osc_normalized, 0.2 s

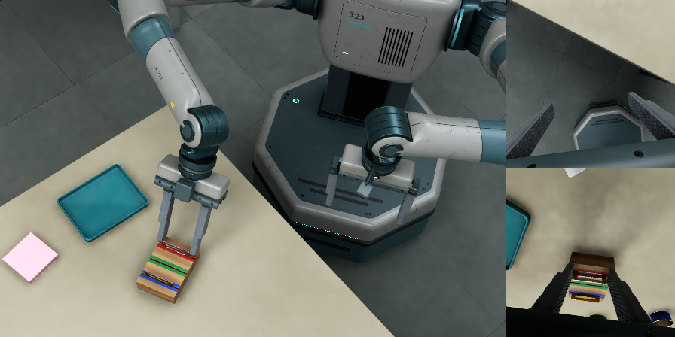R 748 -267 48, 45 -6 -89, 14 99 0, 59. L 594 63 93, 0 0 -100, 0 -100 0, 128. Camera 1441 28 1513, -52 -12 -85, -28 96 4

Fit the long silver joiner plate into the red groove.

[0.002, 0.001, -0.007, 0.003, 0.008, 0.000, 0.30, 0.000, 0.000, 0.000, 0.000, 0.000, 0.000, -1.00]
